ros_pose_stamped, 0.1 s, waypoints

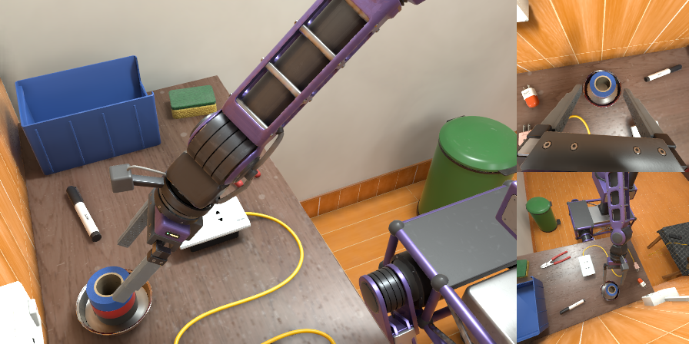R 210 697 832, 16 58 -80, 96 -27 -1, 80. Camera -247 686 1414, 66 -27 -70, -39 -92 -1
pose: {position: {x: 0.2096, y: 0.6966, z: 0.8316}, orientation: {x: -0.757, y: -0.571, z: -0.251, w: 0.195}}
gripper: {position: 0.0796}

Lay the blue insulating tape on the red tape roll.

pose: {position: {x: 0.2048, y: 0.6779, z: 0.8521}, orientation: {x: -0.758, y: -0.572, z: -0.246, w: 0.193}}
